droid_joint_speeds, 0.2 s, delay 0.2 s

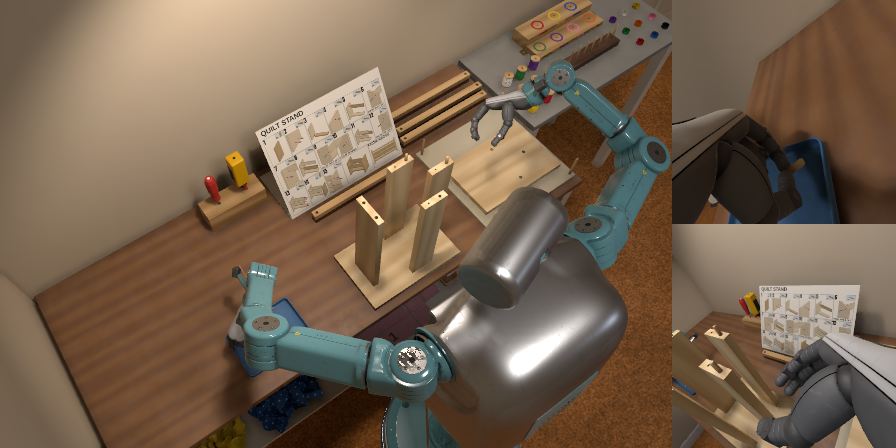R joints 63 75 -36 99 -57 78 -147, 426 -290 1191, -37 72 -58, 93 26 -27, 38, tips 15 20 124, 21 74 125, 4 73 125. L joints 87 44 -120 74 -105 87 -25, 459 445 842, 0 1 -100, 46 -89 -1, 0, tips 18 -38 105, 20 -54 108, 6 -45 63. Torso joints 349. Base. Camera -164 540 2397, 43 -27 -86, -57 -82 -2

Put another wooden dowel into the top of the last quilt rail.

[0.00, 0.00, 0.00, 0.00, 0.00, 0.00, 0.00, 0.60, 0.000, 0.000, 0.000, 0.000, 0.000, 0.000, 0.000, 0.000, 0.000, 0.00, 0.00, 0.00, 0.01, 0.00, 0.00, 0.00, 1.00, 0.000, 0.000, 0.000, 0.000, 0.000, 0.000, 0.000, 0.000, 0.000, 0.000, 0.000, 0.000, 0.00]
